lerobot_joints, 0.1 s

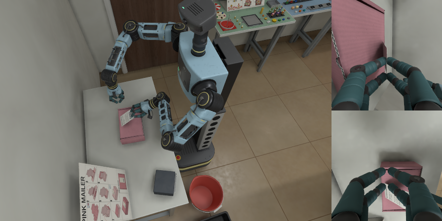R joints 89 31 -106 88 89 -74 -119, 501 -123 968, -1 0 -100, -100 6 1, 3, tips 19 -10 131, 19 10 131, -19 10 131, -19 -10 131. L joints 44 19 -100 110 -22 -92 -83, 425 -12 936, 88 -5 -47, 47 -3 88, 0, tips 18 6 131, 19 -7 130, -19 -6 131, -19 6 131. Torso joints 801. Base. Camera 375 667 2016, -12 -51 -85, -97 25 -1
{"right_j1.pos": 88.6, "right_j2.pos": 30.8, "right_j3.pos": -105.6, "right_j4.pos": 88.2, "right_j5.pos": 89.5, "right_j6.pos": -73.7, "right_j7.pos": -119.1, "right_grip.pos": 3, "right_thumb_x.pos": 18.5, "right_thumb_y.pos": -9.6, "right_thumb_z.pos": 131.1, "right_index_x.pos": 18.6, "right_index_y.pos": 9.9, "right_index_z.pos": 131.3, "right_middle_x.pos": -18.6, "right_middle_y.pos": 9.9, "right_middle_z.pos": 130.8, "right_ring_x.pos": -18.6, "right_ring_y.pos": -9.6, "right_ring_z.pos": 131.0, "left_j1.pos": 43.7, "left_j2.pos": 19.1, "left_j3.pos": -100.3, "left_j4.pos": 110.2, "left_j5.pos": -21.8, "left_j6.pos": -91.5, "left_j7.pos": -83.0, "left_grip.pos": 0, "left_thumb_x.pos": 18.2, "left_thumb_y.pos": 5.8, "left_thumb_z.pos": 131.0, "left_index_x.pos": 18.6, "left_index_y.pos": -6.5, "left_index_z.pos": 130.3, "left_middle_x.pos": -18.6, "left_middle_y.pos": -6.1, "left_middle_z.pos": 130.5, "left_ring_x.pos": -18.6, "left_ring_y.pos": 6.5, "left_ring_z.pos": 131.2, "t1.pos": 801.4, "forward.pos": 0.0, "left.pos": 0.0, "turn_left.pos": 0.0}

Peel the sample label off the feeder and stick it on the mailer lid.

{"right_j1.pos": 86.9, "right_j2.pos": 23.2, "right_j3.pos": -106.0, "right_j4.pos": 84.5, "right_j5.pos": 88.8, "right_j6.pos": -72.5, "right_j7.pos": -114.8, "right_grip.pos": 4, "right_thumb_x.pos": 18.2, "right_thumb_y.pos": -9.8, "right_thumb_z.pos": 131.4, "right_index_x.pos": 18.6, "right_index_y.pos": 10.3, "right_index_z.pos": 131.5, "right_middle_x.pos": -18.6, "right_middle_y.pos": 10.0, "right_middle_z.pos": 131.2, "right_ring_x.pos": -18.6, "right_ring_y.pos": -9.5, "right_ring_z.pos": 131.4, "left_j1.pos": 42.5, "left_j2.pos": 19.0, "left_j3.pos": -100.7, "left_j4.pos": 109.2, "left_j5.pos": -21.3, "left_j6.pos": -90.8, "left_j7.pos": -82.4, "left_grip.pos": 0, "left_thumb_x.pos": 18.2, "left_thumb_y.pos": 0.9, "left_thumb_z.pos": 128.5, "left_index_x.pos": 18.6, "left_index_y.pos": 0.9, "left_index_z.pos": 127.3, "left_middle_x.pos": -18.6, "left_middle_y.pos": 0.6, "left_middle_z.pos": 127.6, "left_ring_x.pos": -18.6, "left_ring_y.pos": 0.3, "left_ring_z.pos": 129.0, "t1.pos": 801.9, "forward.pos": -0.2, "left.pos": 0.1, "turn_left.pos": 0.0}
